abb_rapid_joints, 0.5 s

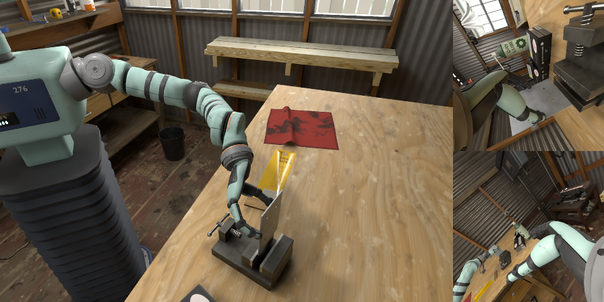R joints 47 66 -22 138 -135 54 -63, 393 -72 1393, 8 99 -13, 98 -10 -19, 81, tips 13 -10 103, 18 89 104, 3 90 105. L joints 39 68 -23 78 81 -40 -58, 632 483 1235, 72 48 -50, -56 83 -2, 60, tips 13 -4 105, 18 -73 106, 4 -80 105. Torso joints 424. Camera 926 305 1643, -76 28 -59, 37 93 -3
T_ROB_R: MoveAbsJ [47.3,66.2,-22.1,138.1,-135.1,54.3,-63.0], vmax, fine, tool0;
T_ROB_R: g_MoveTo 80.6;
T_ROB_R: Set_thumb [12.6,-10.3,103.3];
T_ROB_R: Set_index [17.8,89.0,104.3];
T_ROB_R: Set_middle [3.4,89.6,105.3];
T_ROB_L: MoveAbsJ [39.3,67.8,-22.7,77.7,81.3,-40.2,-57.7], vmax, fine, tool0;
T_ROB_L: g_MoveTo 59.6;
T_ROB_L: Set_thumb [12.8,-4.2,104.8];
T_ROB_L: Set_index [18.1,-72.9,105.8];
T_ROB_L: Set_middle [3.6,-79.8,105.0];
Set_torso [424.1];

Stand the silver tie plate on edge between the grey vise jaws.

T_ROB_L: MoveAbsJ [38.1,67.1,-23.0,78.3,77.0,-38.7,-54.7], vmax, fine, tool0;
T_ROB_L: g_MoveTo 44.6;
T_ROB_L: Set_thumb [13.1,-18.8,104.5];
T_ROB_L: Set_index [17.3,-64.6,105.6];
T_ROB_L: Set_middle [3.7,-74.0,105.0];
